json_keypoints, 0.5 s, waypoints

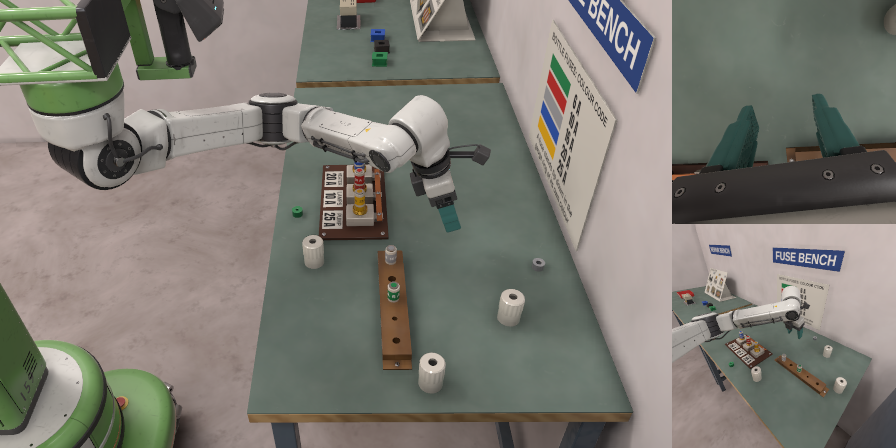R 929 64 121, 32 7 -95, 3 -100 -7, 57. Base. Camera 722 -827 871, -1 76 -65, 100 -2 -4
{"arm": {"points": [890.9, 55.5, 234.2, 927.6, 102.5, 123.2, 929.7, 26.0, 118.0]}, "base": [0.0, 0.0, 0.000]}

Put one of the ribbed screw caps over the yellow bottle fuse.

{"arm": {"points": [1012.3, -90.1, 219.4, 1019.9, -51.1, 99.8, 1011.9, -127.4, 99.1]}}
